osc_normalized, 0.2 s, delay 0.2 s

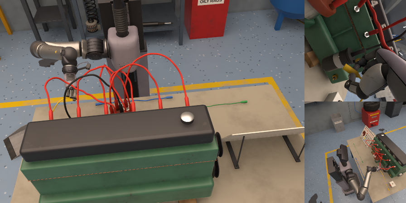R 467 -230 253, 35 -18 -92, 93 21 31, 1, tips 15 29 90, 16 47 91, 5 38 53, -8 36 47. Base. Camera 1334 69 1102, -69 4 -72, 9 100 -4

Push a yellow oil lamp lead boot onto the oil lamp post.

[-0.029, -0.052, 0.043, -0.161, -0.134, 0.101, 1.00, 0.000, 0.000, 0.000, 0.000, 0.000, 0.000, 0.000, 0.000, 0.000, 0.000, 0.000, 0.000, 0.000, 0.000, 0.000]
